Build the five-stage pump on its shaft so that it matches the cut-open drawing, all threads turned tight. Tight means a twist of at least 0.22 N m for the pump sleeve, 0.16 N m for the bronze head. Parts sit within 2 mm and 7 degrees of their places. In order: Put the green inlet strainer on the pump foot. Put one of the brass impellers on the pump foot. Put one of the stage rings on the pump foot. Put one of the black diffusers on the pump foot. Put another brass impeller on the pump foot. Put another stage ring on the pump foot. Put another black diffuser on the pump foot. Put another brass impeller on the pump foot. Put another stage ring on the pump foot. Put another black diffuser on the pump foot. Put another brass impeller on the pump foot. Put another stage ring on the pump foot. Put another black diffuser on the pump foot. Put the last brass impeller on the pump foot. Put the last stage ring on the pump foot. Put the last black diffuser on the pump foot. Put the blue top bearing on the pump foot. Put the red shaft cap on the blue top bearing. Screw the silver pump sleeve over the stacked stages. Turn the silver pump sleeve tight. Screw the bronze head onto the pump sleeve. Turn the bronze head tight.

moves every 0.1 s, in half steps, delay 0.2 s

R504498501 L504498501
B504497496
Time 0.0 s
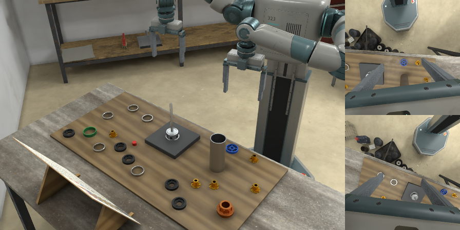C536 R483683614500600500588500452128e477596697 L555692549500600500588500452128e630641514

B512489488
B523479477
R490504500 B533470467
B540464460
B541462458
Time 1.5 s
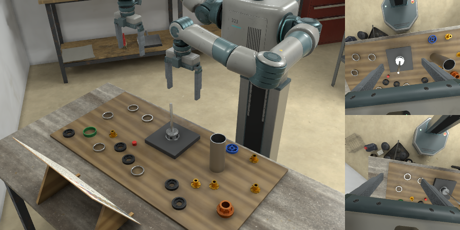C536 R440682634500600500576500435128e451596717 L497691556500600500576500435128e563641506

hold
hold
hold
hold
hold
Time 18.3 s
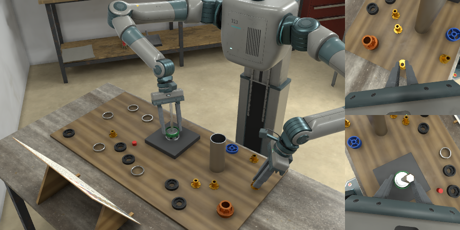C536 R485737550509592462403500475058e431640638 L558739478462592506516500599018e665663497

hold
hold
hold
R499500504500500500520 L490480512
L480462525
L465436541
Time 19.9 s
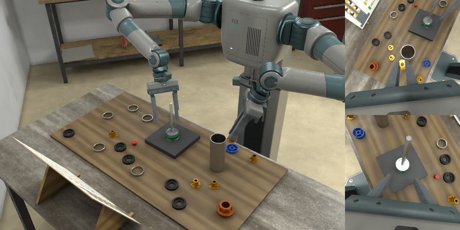C536 R478731566509592462403499476078e427636656 L536702502462592505512500599018e646651490

R418514588e499534630 L410470601500498502500
R426528577 L410482602500496502500
R439544563 L409490604
R460552542 L410496602
R480546521 L410500601502498500500
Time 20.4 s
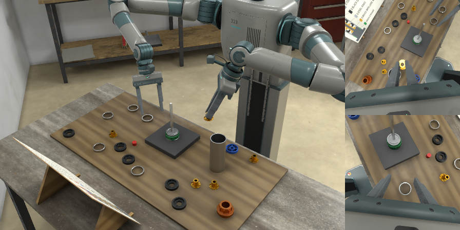C536 R461734585510592462403500475078e426640684 L517693522461592504510500600018e621644488

R495530507 L413500597
L420500592502496502500
L436500577
L456498556500498502500e431492525
L476498533
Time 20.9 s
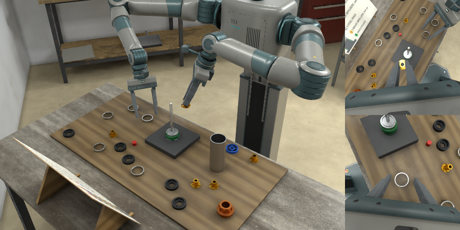C536 R455742590510592462403500475078e426645690 L497693543462592503508500600018e592642493

hold
hold
hold
hold
hold
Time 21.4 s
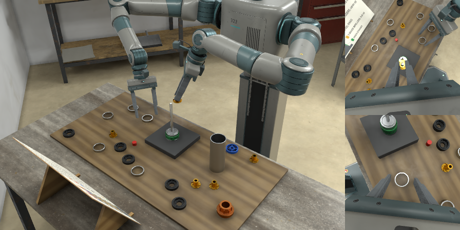C536 R455742590510592462403500475078e426645690 L491694551461592503507500600018e583641496

hold
hold
R506496499 L506498499
hold
L506498499
hold
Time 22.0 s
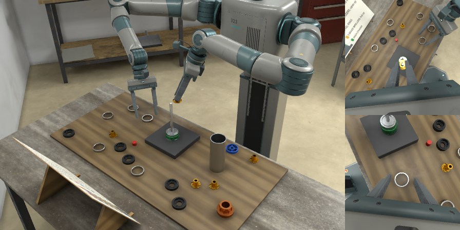C536 R455742590510592462403500476078e426645690 L491694551461592503507500600018e583641496

hold
R502506500 L486498502
R504514501 L469500501
R504520501 L463504502500498500500
R502522500 L469510501
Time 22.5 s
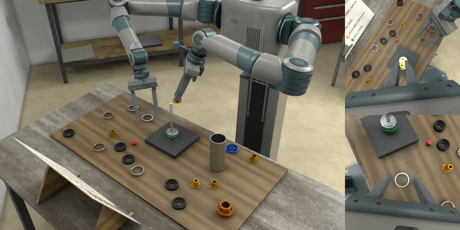C536 R456743590509592462403500475078e426645689 L490694551461592503507500600018e583641496

R502514500 L484516501
L496518499
L502512500500500502500
hold
hold
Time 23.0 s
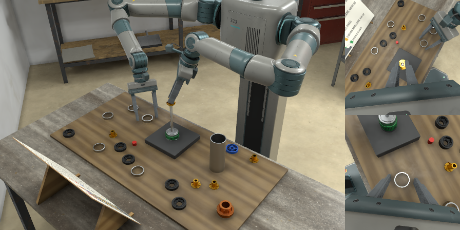C536 R456746590510592462403500475078e426647688 L484697551461592503506500600018e578643498

R504498501500500500463
hold
R504498501
hold
R502494500
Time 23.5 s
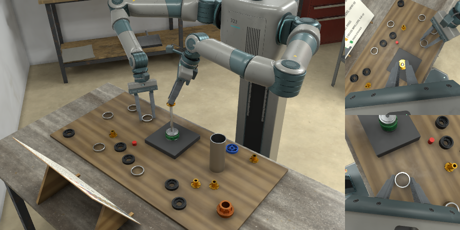C536 R456746590510592462403500476051e426647688 L484697551461592503506500600018e578644498

R502476500
R502454500
R504440501e503468509
R504442501
R504460501
hold
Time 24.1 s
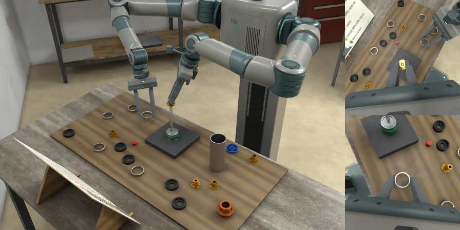C536 R456741590510592462403500476051e426645690 L484697551461592503506500600018e578644498

hold
hold
hold
L504518501
L504540501
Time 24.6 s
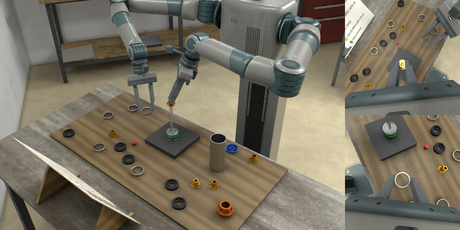C536 R456736590510592462403500475051e426642691 L484697551461592503506500600018e578644498

L504570501
L504592501
L504606501
L504610501e502568502
L504602501
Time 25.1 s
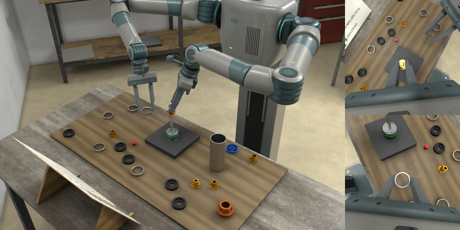C536 R456736590510592462403500475051e426642691 L484710551461592503506500600018e578650498

L504588501
R502496500 L504564501
R504494499 L504542501
R510478491 L504522501
R517458481 L504508501500500500520
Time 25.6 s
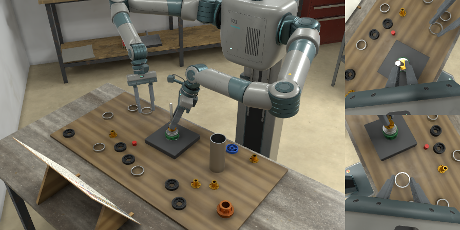C536 R456736590510592462403500475051e426642691 L484729551461592503506500600018e579663498

R528430464
R539408452e501448445
R544394443e502436438
R547386439e505432436 L504496499
R552386434e508432426 L516482499
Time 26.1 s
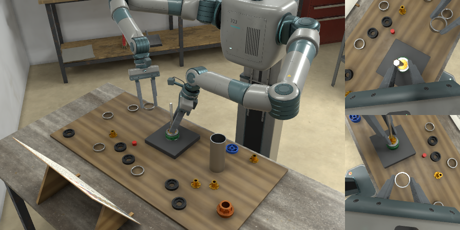C536 R460724584509592462403500476051e426637687 L484731551461592503506500600038e579665498

R556394430e514430417 L533468497
R564408420 L560456492
R570422410 L579454479500500500508
R575442403 L566470444
R573460405e530462381 L535488411500502500513e575486474
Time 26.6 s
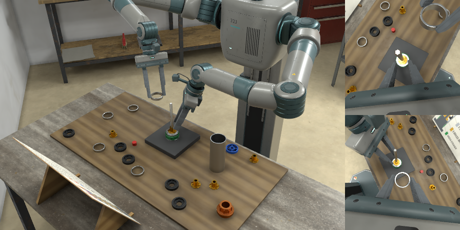C536 R471702569509592462403500476051e428622671 L491726550461592502506500600038e582663496

R562480419 L501506387e558494483
R544490441 L480516377500502500507e542500489
R526496468 L470520375500502500500
L468522377500502500506
L468520377
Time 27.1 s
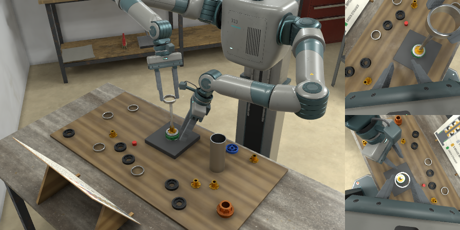C536 R484696551509592463403500475051e434614648 L494726529461592503508500600059e597660491

L468520375498502500507
L468520375
L468522377498502502505
L470534388
L475544405
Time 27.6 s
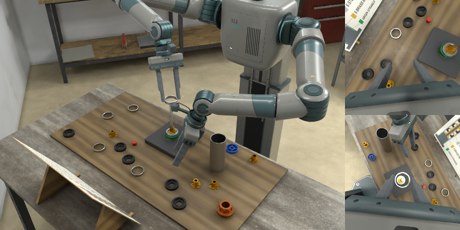C536 R485696550509592462403500475051e435614646 L487731502462592504509499600077e598662491

L484550437
R502498502 L491546466
L498530489
hold
hold
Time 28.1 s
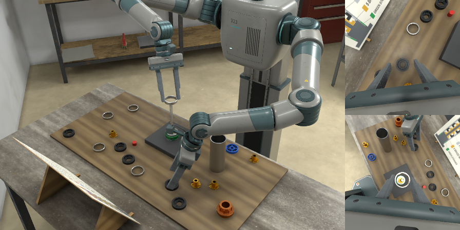C536 R485696550510592462403500475051e435614646 L483740486461592504510500600077e594668493

hold
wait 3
R502498502 L500498502
hold
hold
hold
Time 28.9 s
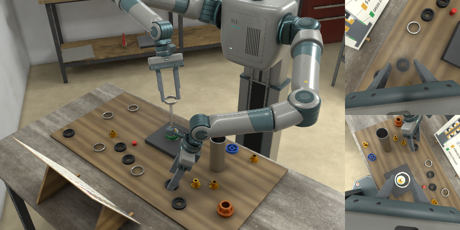C536 R485696550510592462403500475051e435614646 L483741486461592504510500600077e594669493

R502520502 L502508502
R502544502 L502516502
R502578502 L502524502
R500602500 L502524500
R502620502e489568472
R504626503e491574468 L502508502500500500464
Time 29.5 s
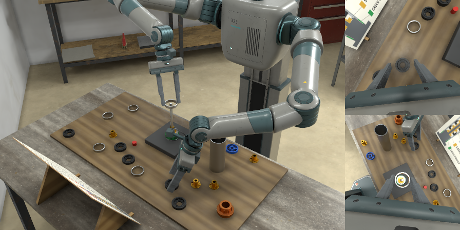C536 R485702550510592462403500475051e434618645 L483744486461592504510500600077e593670494

R503614505e492572474 L502500502
R503598505e493570479
R502570502e497552483
R502546502e498534489 L502494502
R502524502 L502474502
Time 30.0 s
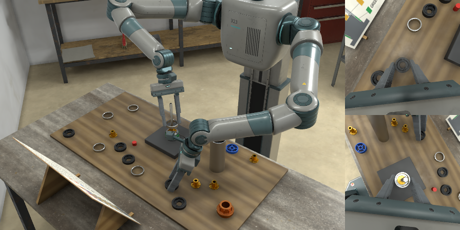C536 R485727550510592462403500475051e432633639 L483746486461592504510500600051e593672494

L502454502
L502440502e495466495
L502442502
L502460500
L502480502
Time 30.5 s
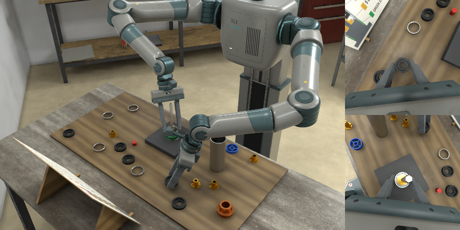C536 R485733550510592462403500475051e432637638 L483740486461592504510500600051e593668493

hold
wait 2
R500500500
L501494504
L501484516
R500500500500500500520 L502468535
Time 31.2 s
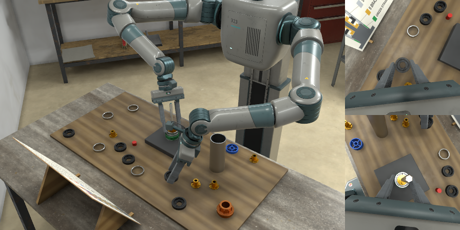C536 R485733550510592462403500475051e432637638 L483736486461592504510500600051e594665493

L502446559
L505428580
L505414594
R503494507 L505410602
R499482516 L503406606
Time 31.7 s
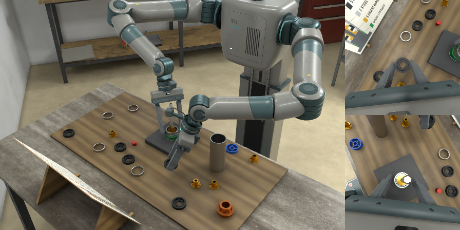C536 R484734550510592462403500475071e432637638 L483726496461592503510501600051e594661492

R493468531 L504408606502502498500
R484456558 L504408606
R474456585e481472590 L504412610e468444511
R456466602e479482614 L503422616
R441484610500500500503e480492631 L504434622
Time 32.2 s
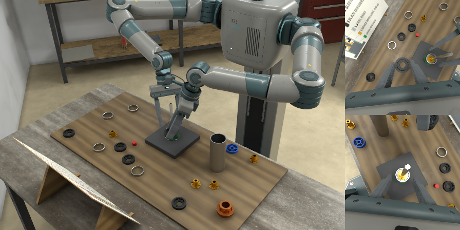C536 R483729556510592462403500475071e430634643 L483707518461592504510500600051e592650492

R427500607e482508641 L503452624
R418512604e491516638 L504468620
R412518599e497526639 L506484598
R413518597e505544641 L506492574
R413518597 L505498541
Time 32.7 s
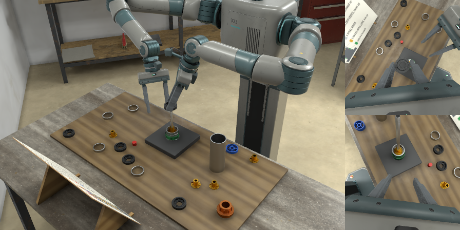C536 R468727579510592461403500475074e426633672 L484696544461592504510500599051e583640496

R414518599
R412518599502500500503
R415522595 L504498501
R423534586
R437548573
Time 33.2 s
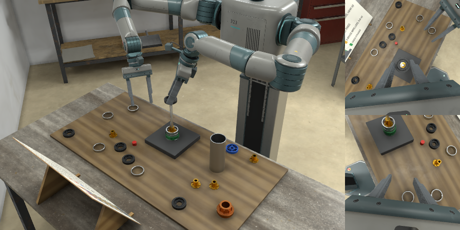C536 R449731599510592462403500475077e429642703 L484695551461592504510500599051e578639498

R459554550
R477548527
R492532511
hold
hold
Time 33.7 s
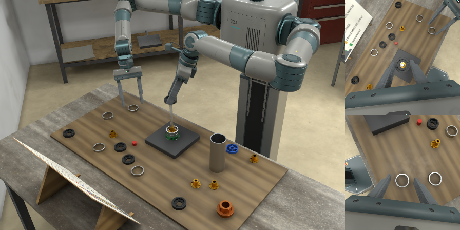C536 R438741611510592462403501475077e434648716 L484695551461592504510500599051e578639498

hold
R504498501
hold
hold
hold
R504496499 L504498499
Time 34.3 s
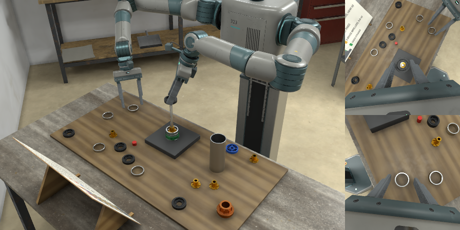C536 R437743612510592462403500475077e434649716 L484695551461592504510500599051e578639498

R505496497
hold
hold
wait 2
L504516501
L504536501
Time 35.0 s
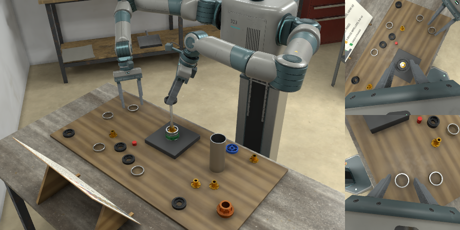C536 R438742611510592462403500475077e433649716 L484695551461592504510500599051e579639498

L504568501
L504590501
L504606501
L504610501e500570500
Re499502496 L504600501e500564502
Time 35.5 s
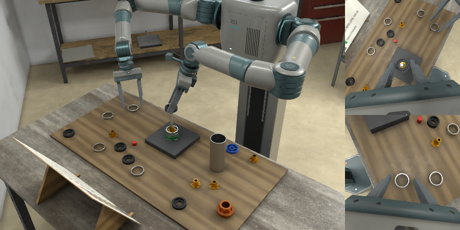C536 R438742611510592462403500475077e433649716 L484707551462592504510500599051e578646498

L504582501e500548502
R504500503 L504560501e500538502
L504540501
L504528501
L504522501
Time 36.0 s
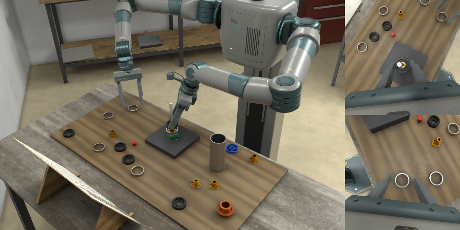C536 R438742611510592462403500475077e433649716 L484726551461592504510500599051e578658498

L502514500
L502506500
hold
hold
L504500501500500500520
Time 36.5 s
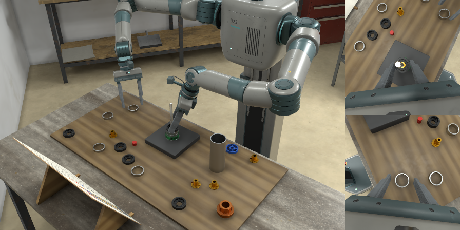C536 R438742611510592462403500475077e433649716 L484730551461592504510500599051e578661498

hold
hold
hold
L510490500
L521476497
L545462495
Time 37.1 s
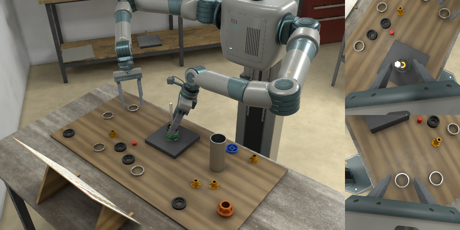C536 R438742611510592462403500475077e433649716 L484730551461592504510500599071e578661498

L572454492
L598460484500502500497
L612472472
L620490459500506500497e621490468
L620506451500508500500e633496472
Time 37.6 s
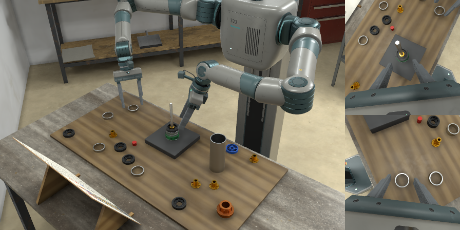C536 R438742611510592462403500475077e433649716 L497723549461592504511500599068e587657494

L618516447500508500496e639504479
L616520447502508498500e644506486
L619520445500508498497e647504494
L619520445500510498500e650502503
L617520443500510500496e652504513
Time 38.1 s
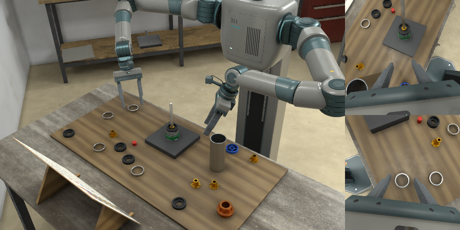C536 R438742611510592462403500475077e433649716 L522725538461592506516500599058e616657488

L617520443500508500500e648500523
L617522445500508500497e647496531
L617522445500508498500
L610524448500508498497
L604530450500508498500
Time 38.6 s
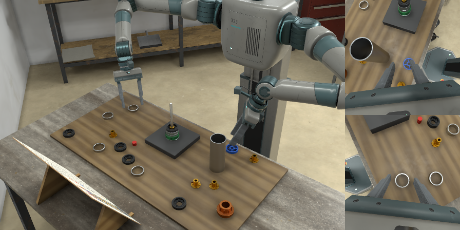C536 R438742611510592462403500475077e433649716 L546730526461592509522500597051e649657491

L582538461500506500500
L553542474500504500500
L526536488
hold
hold
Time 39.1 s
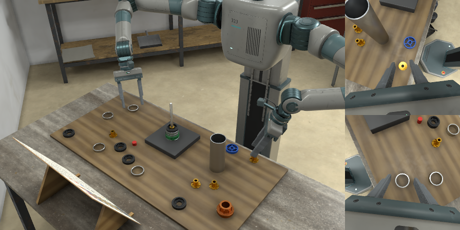C536 R438742611510592462403500475077e433649716 L564737517462592511527500596048e672658500

L502500502
hold
hold
hold
hold
L500498502
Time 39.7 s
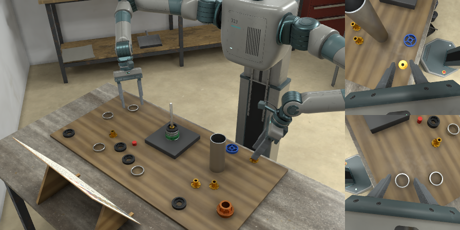C536 R438742611510592462403500475077e433649716 L565739517462592511527500596048e673658501

hold
L500498502
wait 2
L500510502
L502522502
L502528502
L502528500
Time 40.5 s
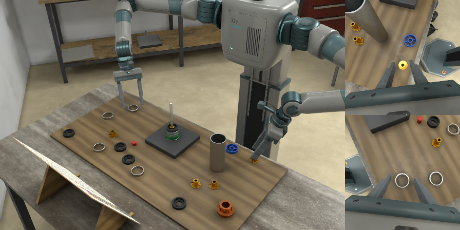C536 R438742611510592462403500475077e433649716 L564740517462592511527500596048e672659500

L502518500
L502510500
hold
hold
hold
